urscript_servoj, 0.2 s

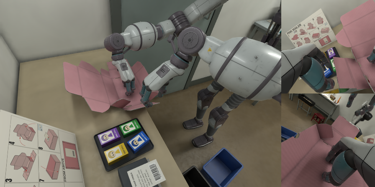R joints 55 11 -32 59 65 -87 -78, 747 -33 823, -1 1 -100, -16 99 1, 37, tips 22 31 153, 30 88 154, 6 89 154. L joints 74 48 -73 109 40 -84 76, 690 194 990, -7 -2 -100, -96 -28 8, 40, tips 21 -28 153, 30 -88 154, 6 -89 155. Torso joints 551. Base. Camera 892 565 1474, -24 -62 -75, -96 28 7
servoj([0.9534, 0.1880, -0.5572, 1.0248, 1.1430, -1.5154, -1.3696]) # right
rq_move(175) # right
set_thumb([0.022, 0.031, 0.153]) # right
set_index([0.030, 0.088, 0.154]) # right
set_middle([0.006, 0.089, 0.154]) # right
servoj([1.2867, 0.8408, -1.2813, 1.9099, 0.7060, -1.4575, 1.3302]) # left
rq_move(170) # left
set_thumb([0.021, -0.028, 0.153]) # left
set_index([0.030, -0.088, 0.154]) # left
set_middle([0.006, -0.089, 0.155]) # left
set_torso([0.551])
set_base([0.000, 0.000, 0.0000])

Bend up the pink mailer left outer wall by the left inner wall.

servoj([0.9499, 0.1821, -0.5527, 1.0070, 1.1493, -1.5022, -1.3878]) # right
rq_move(174) # right
set_thumb([0.021, 0.032, 0.153]) # right
set_index([0.030, 0.091, 0.155]) # right
servoj([1.2892, 0.8399, -1.2789, 1.9057, 0.7085, -1.4569, 1.3289]) # left
set_torso([0.550])
set_base([0.000, 0.000, 0.0003])
